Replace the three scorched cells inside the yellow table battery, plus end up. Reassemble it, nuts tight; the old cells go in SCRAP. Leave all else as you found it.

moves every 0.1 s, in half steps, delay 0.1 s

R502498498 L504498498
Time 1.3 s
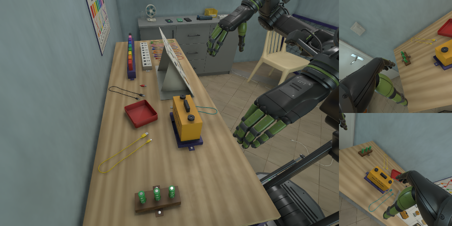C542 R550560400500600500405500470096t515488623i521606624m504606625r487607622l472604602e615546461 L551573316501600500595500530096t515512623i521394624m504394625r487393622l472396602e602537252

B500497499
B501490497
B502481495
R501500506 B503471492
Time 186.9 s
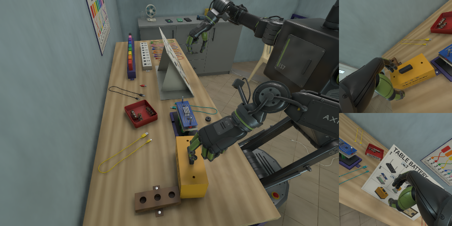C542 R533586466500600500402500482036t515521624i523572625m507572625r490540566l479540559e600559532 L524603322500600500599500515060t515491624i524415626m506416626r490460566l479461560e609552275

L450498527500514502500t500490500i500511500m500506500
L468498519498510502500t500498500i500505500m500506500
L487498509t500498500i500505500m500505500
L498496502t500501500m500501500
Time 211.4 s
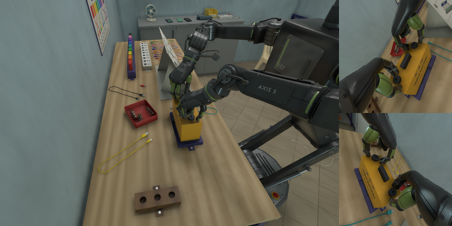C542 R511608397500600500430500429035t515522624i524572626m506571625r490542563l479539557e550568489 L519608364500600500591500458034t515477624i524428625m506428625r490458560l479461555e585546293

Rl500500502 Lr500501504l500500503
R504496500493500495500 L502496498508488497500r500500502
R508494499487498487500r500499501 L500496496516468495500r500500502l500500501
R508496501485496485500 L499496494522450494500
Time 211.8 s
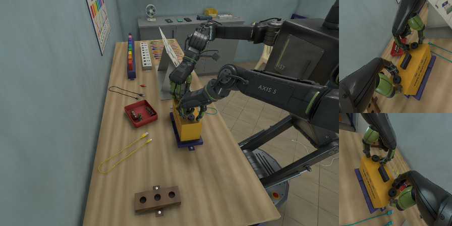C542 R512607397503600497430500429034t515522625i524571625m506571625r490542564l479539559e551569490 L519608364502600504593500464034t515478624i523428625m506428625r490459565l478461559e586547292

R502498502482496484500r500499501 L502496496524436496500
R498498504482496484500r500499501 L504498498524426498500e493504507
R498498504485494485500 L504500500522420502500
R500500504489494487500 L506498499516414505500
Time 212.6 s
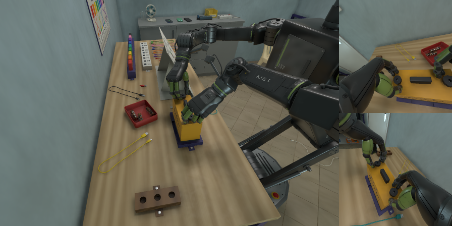C542 R513607398522596481435500424034t515522625i524571625m506571625r490540566l479539560e553574493 L518607364481596523577500564034t515478624i523428625m506428625r490459566l478461559e578549300

R502498502500496500500 L505498506498424498500
R502498500500496500500 L505498506500434498500
R502498498500496500500 L504498504500446498500e477498552
L504498500500468500500
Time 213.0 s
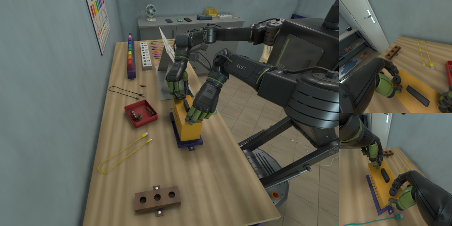C542 R512608398523596482438500422034t515522625i524571625m506571625r490540566l479539560e553574493 L518607364472596510531500595034t515478624i523428625m506428625r490459566l478461559e569550315

R504498500 L504498500500488500500
hold
hold
hold
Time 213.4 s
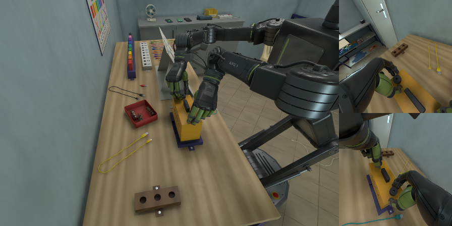C542 R513608398523596482439500421034t515522625i524571625m506571625r490540566l479539560e553574493 L519608364471596505517500599034t515478624i523428625m506428625r490459566l478461559e567549319

hold
L502498498
hold
L502498496
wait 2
R502498496t500503500i500499500m500498500 Lt500498500i500502500m500502500
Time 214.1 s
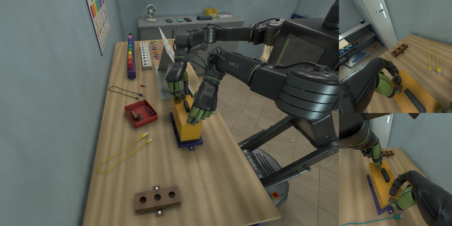C542 R513608398523596482439500421034t515522625i524571625m506571625r490540566l479539560e553574493 L519608364471596505517500599034t515478624i523428625m506428625r490459566l478461559e567549319

R501498494t500506500i500496500m500496500 Lt500495500i500505500m500505500
Rm500496500 L504498500500502500500m500505500
Rt500505500i500496500m500496500 L504498500500504500500t500496500i500505500m500505500
R502498498500502500500t500504500i500496500m500496500 L502496498500508500500t500496500i500505500m500505500
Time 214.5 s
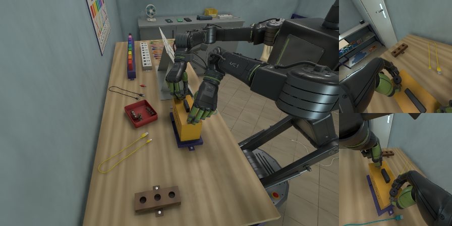C542 R512608397523596482439500421025t515528625i524567625m506567625r490540566l479539560e553574492 L519608364471596506518500598025t515473624i523433625m506433625r490459566l478461559e567549319

R502498500500504500500m500496501 L502498498500514500500t500496500e505490491
R502498500500508500500t501507498m500498499 L502500496500530502500t501490497i500504498m500504498r500500499
R502500500500514500500t502523492i498491497m500491496r500500498l500500498 L502500496500550502500t502477492i499510496m500509495r500500497l501500498
R504500500500528500500t504533485i497484494m500486492r500500497 L499500494500578500500t503470488i498514495m499512494
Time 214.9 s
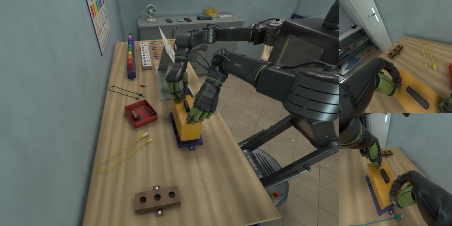C542 R512608398522595480434500425019t515531624i524565625m506564625r490540565l479539559e553574493 L519608364473596512540500592019t516470624i524436625m506437624r490459565l479461559e571547313

R504498500500540500500t504528488i498486495m500488494r500500497l501500497 L497498492500600500500t502472489r500500497l501500497e558494406
R504498500502554500500t504527489i498486495m499487495r500500497 L497498494500610500500t502471488i498516495m500513495r500500497e568498405
R504498502502564500500t504526490r500500497l501501498 L497498494500608500500r500500497l500500498
R504498502502572500500t504525491i498487496m499488496r500500497l500500498 L498496496500598502500t502473489i498515495m500512495r500500497l500500498
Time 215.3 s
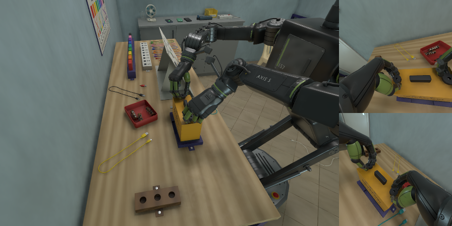C542 R513608398515596475414500449017t514532624i524565625m506563624r490540562l479539556e554573495 L519608364487596525588499547017t516469624i524436625m506437624r490459561l479461556e580547298

R504500502502578498500t504523491i498488496m500490496r500500497l500500498 L498498498502586502500t501476491i497514496m499511496r500500497l500499498e541500460
R504500502502584498500t504521493i498489497m500492497l500500498 L498498500502576500500t501479492i497512496m499510496l500499498
R504500502502594500500t503519493i498491497m500493497r500501497l500501498 L498498500500568500500t501481494m500509497r500499497l500499498
R504500502504602500500t503517495i499492498m500494498l500501498e463500403 L498498500500560500500t500484495i499511497m500508497l500499498
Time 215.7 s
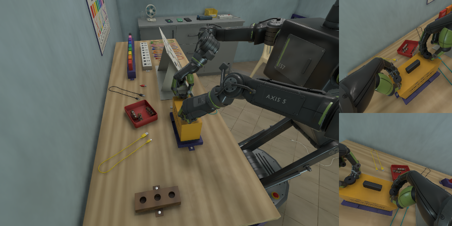C542 R513607397495595470401500515018t515531624i524564625m506563624r490540558l479540553e549574485 L519608364506596528598499480018t516469624i523436625m506437625r490459558l479460553e589548288

R504500500504608498500t502517495m500495498l500501498e464484387 L498498500502552500500t500485495i499510497m500507497
R504498500504606498500r499501499e470464386 L500498500502542500500t500485495i499509497r499499499l500499499
R504498498504594498500i498494498l500501499e479438400 L500498502502532500500
R502498500502568498500t503517495r500502499e488432431 L502498502500520498500t500484495i498511497m500508497r500498499
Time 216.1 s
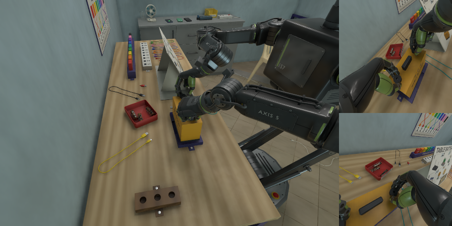C542 R513607397478595479431500573018t514530624i524564625m506563624r490541557l478541551e544570468 L518608363514596526588500453018t516469624i524435625m506437625r490458556l478458551e589551288

R502498502502534500500 Lt501481493i498512496m500509496e494506505
Lt501480493i498513496m499510496
Rt504518494
hold
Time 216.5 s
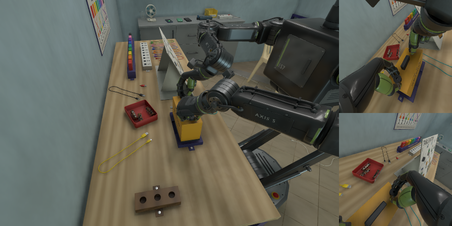C542 R513607397474595485449499586018t514530624i523564625m506563624r490543556l478542551e543561458 L518608363515596525585500447018t516469624i524435625m506437625r490457556l478458551e588553289

R502498502500500500500
hold
hold
hold
R500498504500498498500t502512497i500495499m500496499 Lt500487496i499508498m500506498
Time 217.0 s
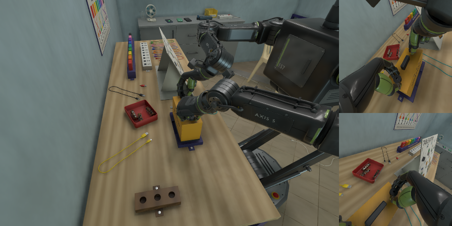C542 R513607397473595485449499586018t514531624i523565625m506563625r490543556l478542551e543561458 L518608363516596525585500447018t516469624i524435625m506437625r490457556l478458551e588553289

R500498504500492496500t501503500i500499500m500499500e499488512 L502498502500498500500t500497499i500502499m500501499
R499498506500468498500t500498500i500502500m500502500 L502498502500492500500t500502500i500499500m500499500
R499500506500442500500t500497500i499504500m500504500e506484566 L502498502500482500500t500503500i500496500m500497500
R499500506498416500500t500496499i500505500m500505500 L502498502500470500500t500504500i500495500m500496500
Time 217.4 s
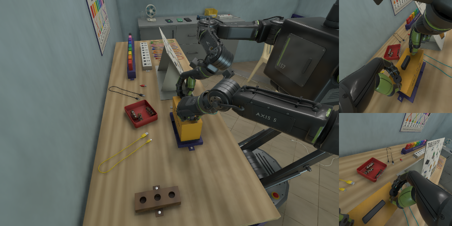C542 R513607397477595481436499577022t515528625i523566625m506565625r490543556l478542551e543559461 L518608363514596526587500451021t516471624i524434625m506435625r490457556l478458551e588552288

R499498506498396498500i500502500e526488612 L504496502500460500500m500496500
R498498504498392500500m500503500 L506498501500450498500i500499500r500501501l500500501
R498498504498398500500i500499500e535504597 L506500501500440498500t500502500m500498500r500501502
R496496500496406500500i500499500m500503501 L504498502500432500500l500501501e485486513
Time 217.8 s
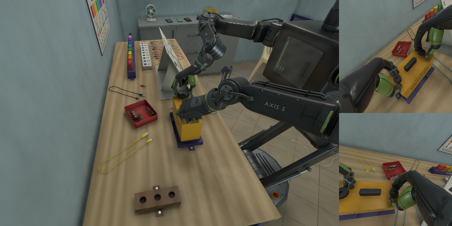C542 R513607398496596472401500515029t514525624i523569625m506568624r490543556l478542551e547558483 L519608363506596529598499481029t516474624i524430625m506431625r490457556l478458551e590548288

R494498499496414500500t500498501m500501501r500499502l500499502e527500556 L502498502500424500500r500502506l501502503
R498504498498420500500i500501500r500499504l501498503 L506502501500414500500l500501503
R500498498496426500500l501497503 L506496503500402500500t500501501i500499500m501499501r500500504l501502503
R498498498496434500500l501498503 L504498504500394500500r500500502l501501504e433490582
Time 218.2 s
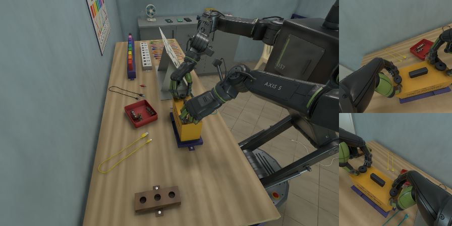C542 R513608398515596476414501448031t514523625i523569625m506569625r490542559l479540554e553558495 L519608364487596526588499547031t515476624i524430625m506430625r490459562l478460555e582546296

R498498498496444502500m501502501r500500502l500500502 L503498506500388500500r500500502l501501504
R500498496496456502500l500500501 L505498506500394500500r500501503l500500503e437504602
R502498496498470500500r500500502l500500501 L507500505500408498500
R502498498500482500500r500499501l500500501 L506498503500432498500
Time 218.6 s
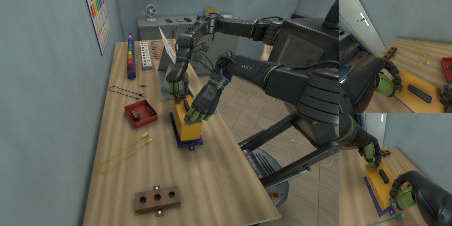C542 R512608397522595480435499424032t514523625i523570625m506570625r490542561l479539556e553560494 L518608364472595512538500592032t515477625i524429625m507430625r491460565l479461559e572545311

R502498498500492500500r500499501 L506500501500468498500
hold
R504498498
hold
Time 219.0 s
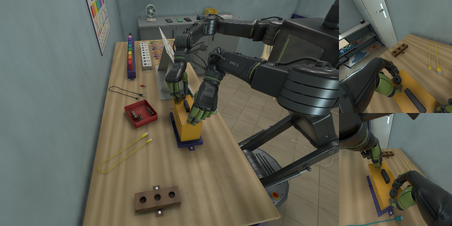C542 R512608397523595481439500421032t514523625i523570625m507570625r491541562l478539557e552562493 L519608364471596505517500599032t515477625i524429625m507430625r491460566l479461559e568547319

Rt501507500i500496501m500495500r500500504l501500503 Lt500494500i500505500m500505500
hold
Rt501506500i500495500m500494500l500500502 Lt499494500i500505500m500502500
Rt500504499i500498499m500499499 L502498500500502500500t500497499i499501500m499502499
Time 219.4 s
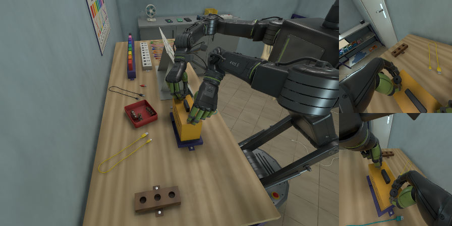C542 R512608397523595481439500421023t515528625i523566626m507566625r491541566l479539559e552562493 L519608364471596505517500598024t516473625i524434625m507432626r491460566l479461559e568547319

Rt501512496i500495498m499496498r499500498l500500499 L502498500500506500500t500492497i499502499m499504498r500500499l500500499
R502498500502502500500t502520493i499491497m499492496r499500497l501500497 L504498498500508500500t500490497i499504499m500506498r500499498l500499498
R502498500500506502500t502525490i499488496m499488495r500500497 L504498496500520500500t500490498i500505499m500505499r500500497e509490483
R502496498500510502500t503528488i498487495m499486494r500500497l501501497 L501496494500538500500t500490498m500505499l501499498
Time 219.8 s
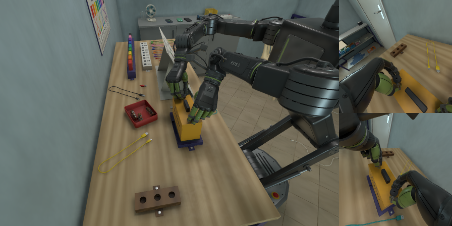C542 R513608397523595482438500421019t515531624i523563625m506565624r490541564l479539557e552562494 L519608364472596507523500597020t516470624i523435625m506435624r491459564l478460558e568547319

R502496500500520500500t503528488i498487495r500500497 L501496494500562500500t500489497i499505499r499500498
R502496500502534500500t503528488i498486495m500485494r500500497l500500498 L499498492500588500500t500487496i499506498m500506498r499499498l500500498e548490415
R502496502502546500500t503528489r500500497l500500498 L499498492500606500500t500486496e563498402
R504498502502558498500t502526490i498487496m500486495l500500498 L499498494500612502500t500485495i499507498m500507498e571508401
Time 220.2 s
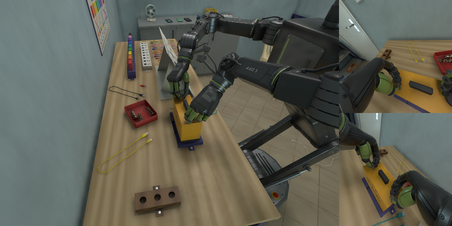C542 R513608398518596477421500438017t515531624i524563624m507565624r490540560l479540554e553559495 L519608364482596522576499565019t516470624i523436625m506436625r490459561l478460555e578545302

R504498502502568498500t502525490i497489496m499487495r500501497l500501498e495496492 L497496494502606502500t500484495r500499499
R504498502502576500500t502522492i498490497m499489496l500501498 L498496496502594500500t500483494i499508498r500499498l501500499
R504498504502580500500t502520493i498491497m499490496 L498498498500582500500t500482494m499509497e533496469
R504498504502586498500t502518494i499492498r500501499l500501499 L498498498500572502500t500481494i499509498r500500498l500499498
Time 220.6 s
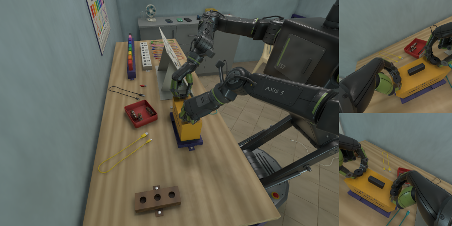C542 R513608397503596471401500487018t515531624i524563625m507565625r490541557l478541552e551558491 L519608364501596529600499501018t516469624i524436625m506435625r490458560l479460554e588545290

R506498501502592498500t501517495m499491497 L498498498502564502500t500480493i499510497m500510496
R506498501502600498500e465496401 L498496498502556502500m500510496r500499498e503514494
R506498499502610498500m500492497r499501499e467494382 L498496500502550502500t500479493i498511497m500511496l500499499e498508500
R508498499504602498500i499494498e478484386 L498496500500538500500i498510497r500499498l500499499e490530503
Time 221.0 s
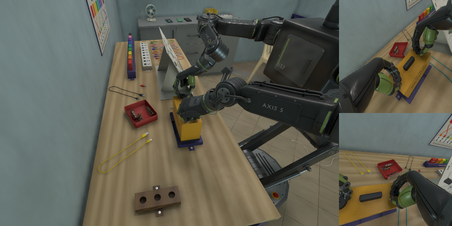C542 R513607397483595475418501557018t515530624i524562625m506564625r490542556l478541551e544557472 L519608364512596527591500459018t516469624i524436625m506435625r490458558l478459553e589547289

R508498499504586498500t502517495m500493498e489468401 L498496500500528500500t500480493m499510496l500500499
R504498500502556500500t502516495e496470438 L500496500500516500500t500482494i498509497m499509496
R504498502502524500500 L502496502500506500500t500483495m499509497l501500499
Rt502515495 Lt499484495i499508498m500508497
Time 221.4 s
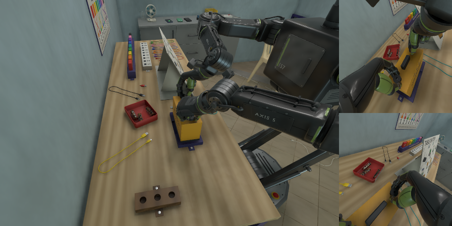C542 R513607397474596485449500586018t515530624i524562625m507565625r490543556l478542551e543553459 L518608363516596525585500447018t516469624i524436625m506435625r490457556l478459552e588551289

R502498504
Rt501514496i499495499m499494498 Lt499485495i499507498m500507497
R502498504498498500500t501506498i499498499m500497499 Lt500493498i499503499m500503499
R502498502498494500500t500499500i500501500m500501500e503484506 L502498502500498500500t500501500i499500500m499500500
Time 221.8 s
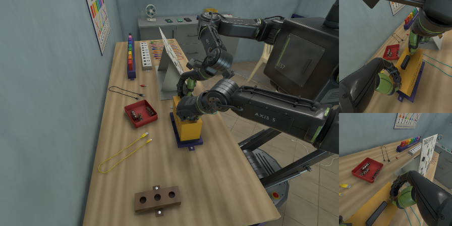C542 R513607397475596486450499586019t515530624i524563625m506565625r490543556l478542551e543553458 L518608364516596525585500447019t516469624i524435625m506435625r490457556l478458551e588551289

R500498504498474500500t500498500i500503500m500503500e506468520 L502498502500494500500t500503500i500498500m500498500
R500498504498448500500t500496500i500504500m500505500 L502498500500486500500t500504500i500496500m500496500
R498498504498422500500t500494500i500506500m500507501r500498502l500499502 L502498500500474500500t500506500i500494500m500494500r500502502l500501501
R497498506498402500500i500504500m500505501r501497504l500499503 L504498502500464500500i500495500r500501504l500502505e506464501
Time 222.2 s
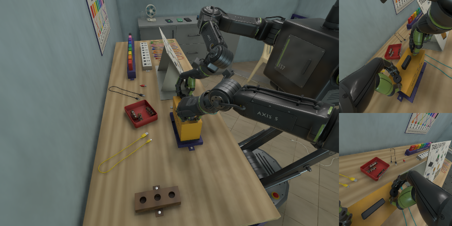C542 R513607397480596479428500570026t515526624i524566625m506568624r490543556l478541551e544548463 L518608363514596526589500454026t516473624i524432626m506432625r490457556l478458551e588551288

R497498506496396502500t500498500m500504501r500499506l501497504 L504498504500454500500t499503500i500498500m500498500r500501504l500501504
R498498504496398502500r500500504l501499505 L504498504498444500500i500501500m501501500r500501507l500501503e499478506
R498498502496404502500i500501500r500500503 L506500501500436498500r500501505l500500502
R496498498496414502500r500500502l500501503 L504498502502428500500r500501504
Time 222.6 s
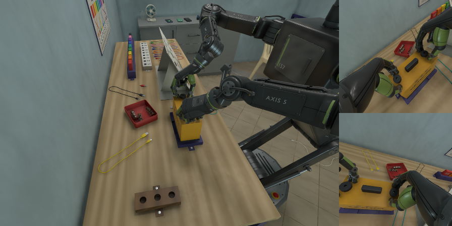C542 R513607398502596471400500495033t515523624i524570625m506571625r490540563l479539557e551550489 L519608364502596529600499495032t515477624i523430626m507429625r490460564l478460556e589544289

R496500498498420500500r500500502l500500502e520506540 L504498502500422500500r500500502l501500502
R498498498498426500500r500500502 L504498502500410500500
R498498498496432500500r500500502 L506498503500400500500l500500502e440488574
R496498498496442502500m500501501 L507498505500392500500
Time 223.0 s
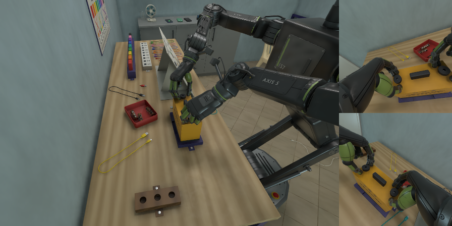C542 R513608397516596476415501448033t515523624i524570625m506571625r490540565l478539559e553551494 L519608364486596526588499548032t515477624i523430626m507430625r490460566l479460558e584544295

R498498498496450502500 L505498506500388500500l500500501e432496609
R502498498498462502500 L505498506500402498500
R502500498500474502500 L507498505500420498500
R504498498500486500500m500499500 L506500501500450498500
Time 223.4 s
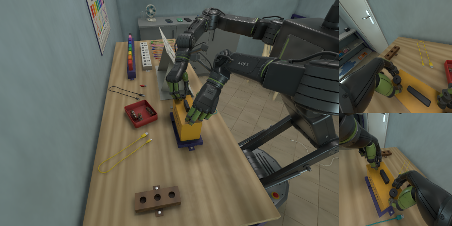C542 R512608398523596481438500422033t515523624i524570625m506572626r490540566l478539559e552556493 L519608364471595508525499597032t515477624i523430626m507430625r490460566l478460559e569544318

R504498498 L504500500
L504500498500496498500
hold
Rt500505500i500497500m500495500 L502498500t500495500i500505500m500504500
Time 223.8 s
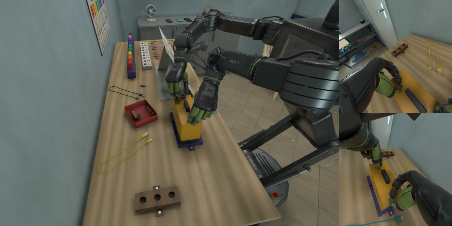C542 R512608397524595482439500421033t515523624i524570625m506571626r490540566l478539559e552556493 L519608364471596505516500599032t515477624i523430626m507430625r490460566l478460559e568544320

Ri500496500m500494500 L502498500500502500500i500506500m500505500
R504498500 L502498498t500495500i500506500m500505500
Rt500499500i500496501m500495500 L502498498500502500500t500496500i500501500m500505500
R504498500500502500500i500496501m500497500 L502498498500504500500t501492498i499505498m499503499r500500499
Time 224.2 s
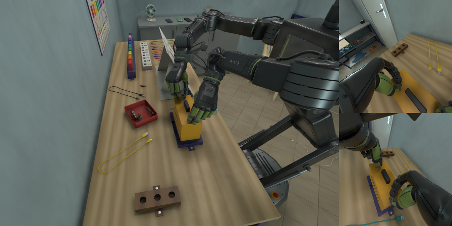C542 R513608397523595482439500421024t515526624i524566625m506565626r490540566l478539559e552556493 L519608364471596505518500598022t515472625i524435626m507435625r490460566l478460559e568544320

Rt500501500i499500500m500499500 L502498498500508500500t502479493i498512496m499508496r500500497l501500498
R502500500500504500500t501517496i499494498m499492497r500500499l501500499 L502498498500512502500t503470487i498517494m499512494
R502500500500508500500t503532488i498487495m499485493r500500497l501500497 L502496498500528502500t503472489i498515495r500500497l501500497e512488477
R504498500500514500500t504537484i498484494m499482491 L502496496500548500500i498517495m500511496r500500497
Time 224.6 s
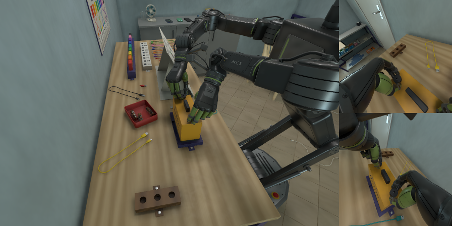C542 R513608397523595481437499422020t515529624i523563625m506564625r490540565l479539559e552556494 L519608364472596508525500597017t515469624i524436625m506437624r490460563l479460557e568544319

R504498500502526500500t504532486i498486494m499484492r500500497l501500497e504476504 L499496494500576500500t503474490r500500497l500500498
R504498500502538500500t504530488i498485495m499483493r500500497 L499496492500598500500t503476491i498516495m500510496r500500497l500500498
R504498500502552500500t504526490i498487496m500485494l500500498e502480502 L499496494500608502500t503480493i498512496m500508497r500500497l500500498e567500401
R504498500502562498500t503523492i498489496m500487495r500500497l500500498 L498498496500606502500t502484495i499510497m500506498l500499498
